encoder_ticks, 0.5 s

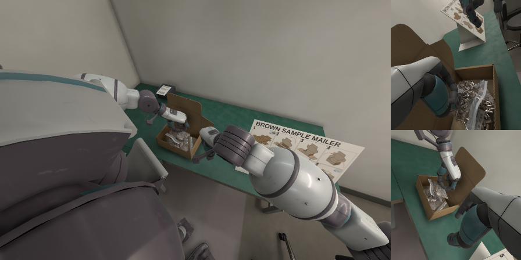R joints 69 13 -84 131 35 -84 46, 332 233 1002, 0 0 -100, 47 88 0, 28, tips 21 24 154, 22 91 155, 8 55 93. L joints 106 112 -127 130 80 -27 -20, 343 454 912, 4 -3 -100, -84 54 -5, 0, tips 23 -51 136, 28 -64 136, 9 -56 78. Torso joints 543. Base. Camera 110 56 1514, 40 46 -80, 75 -66 0
2828,2196,1095,3537,2448,1093,2570,28,21,24,154,22,91,155,8,55,93,3253,3324,604,3522,2957,1745,1821,0,23,-51,136,28,-64,136,9,-56,78,543,0,0,2048

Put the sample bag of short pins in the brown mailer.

2827,2197,1095,3538,2447,1094,2570,28,21,23,154,22,92,155,8,55,93,3145,3244,591,3478,2847,1880,1927,0,26,-54,130,29,-65,131,9,-55,83,544,0,0,2048
